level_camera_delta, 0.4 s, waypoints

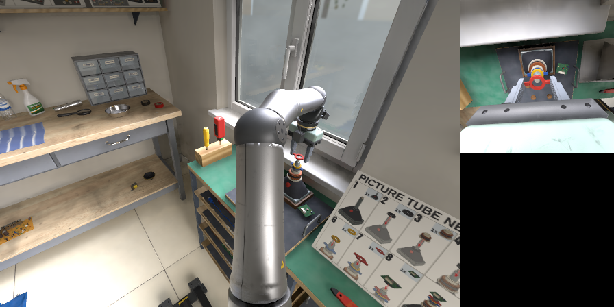R 263 463 650, 0 100 1, 60 1 -80, 53. Camera 681, 0 57 82, 100 0 0

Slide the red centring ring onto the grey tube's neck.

R500530500499499499487
